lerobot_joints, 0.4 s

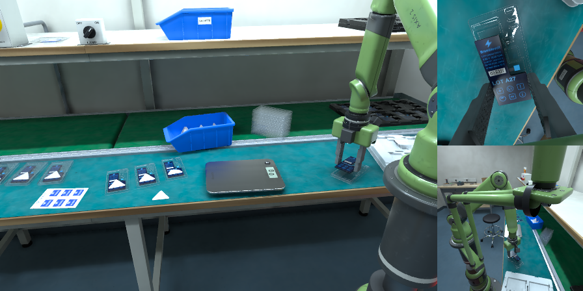R joints 49 47 126 -2 8 50, 207 -241 33, 0 0 -100, -98 19 0, 48. Camera 23 581 490, 57 -69 -45, -78 -63 -2
{"j1.pos": 49.4, "j2.pos": 47.3, "j3.pos": 126.4, "j4.pos": -2.1, "j5.pos": 7.6, "j6.pos": 49.9, "grip.pos": 46}

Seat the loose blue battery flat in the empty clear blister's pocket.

{"j1.pos": 50.5, "j2.pos": 51.4, "j3.pos": 124.2, "j4.pos": -1.6, "j5.pos": 5.4, "j6.pos": 48.1, "grip.pos": 43}
